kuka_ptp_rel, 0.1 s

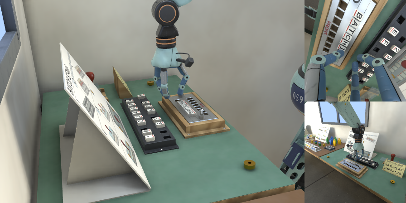R joints 9 36 93 2 43 -7, 520 -89 901, 1 0 -100, 100 -6 1, 28, tips 0 -39 147, 12 7 147, -12 7 147. Torso joints 283. Base. Camera 880 904 1307, -27 -88 -38, -95 32 -5

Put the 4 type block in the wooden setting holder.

PTP_REL {A1 -0.38, A2 2.75, A3 -5.86, A4 -0.15, A5 3.08, A6 0.54}
